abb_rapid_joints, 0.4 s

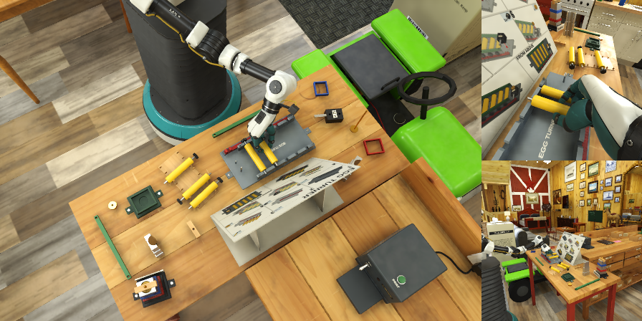R joints 61 -18 44 -55 -92 119, 692 -179 56, 46 -9 -88, -20 -98 0, 9, tips 15 30 124, 15 63 125, 7 45 63, -10 43 56, -22 41 51. Torso joints 272. Base. Camera 996 -631 1315, -24 26 -93, 68 73 3
MoveAbsJ [60.6,-17.6,44.4,-54.9,-92.0,118.6], vmax, fine, tool0;
g_MoveTo 9.4;
Set_thumb [14.7,29.6,123.9];
Set_index [15.3,62.5,124.8];
Set_middle [6.8,45.5,62.7];
Set_ring [-10.4,43.4,55.5];
Set_little [-21.9,41.5,50.9];
Set_torso [272.0];
Set_base [0.0,0.0,0.0];

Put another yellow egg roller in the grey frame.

MoveAbsJ [59.2,-17.4,43.8,-55.1,-89.9,120.4], vmax, fine, tool0;
g_MoveTo 0.0;
Set_thumb [15.8,43.6,119.7];
Set_index [17.3,49.9,120.7];
Set_middle [6.8,44.7,63.4];
Set_ring [-10.6,43.7,55.3];
Set_little [-21.4,41.4,50.9];
Set_base [0.0,0.1,0.0];
